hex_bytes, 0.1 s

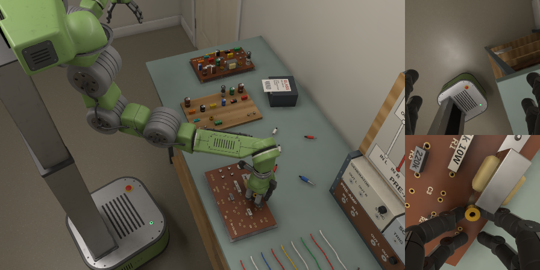R 188 1081 605, 6 100 -5, 65 0 76, 15, tips 18 -15 147, 18 16 147, -18 13 146, -18 -14 146. L -367 934 1464, 0 100 0, 100 0 -2, 126, tips 18 74 147, 18 -74 147, -18 -74 147, -18 74 147. Base. Camera 1124, -1 77 63, 100 1 0

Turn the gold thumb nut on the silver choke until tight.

8067DB80183B7F5A5DFFF80085D7CE80077A7B180077E7BB8008837B8800800800800800800000800800800800800800800800800800800800800800800
